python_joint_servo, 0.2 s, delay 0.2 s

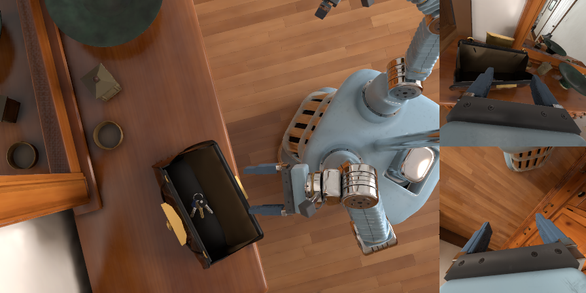R joints -21 9 2 71 -20 107 19, 424 -203 914, 0 0 -100, 0 100 0, 94. L joints -19 -12 17 62 111 -87 45, 365 383 1188, 77 51 -37, 61 -77 21, 79. Torso joints 246. Camera 453 378 2125, 2 -4 -100, -86 -50 0
right.servo_j([-0.375, 0.157, 0.035, 1.238, -0.341, 1.875, 0.328])
right.gripper.move(0.094)
left.servo_j([-0.326, -0.211, 0.305, 1.078, 1.933, -1.511, 0.780])
left.gripper.move(0.079)
torso.move(0.246)

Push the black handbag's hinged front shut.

right.servo_j([-0.375, 0.157, 0.035, 1.235, -0.341, 1.877, 0.327])
left.servo_j([-0.366, -0.361, 0.311, 1.607, 1.719, -1.356, 1.015])
left.gripper.move(0.076)
torso.move(0.245)
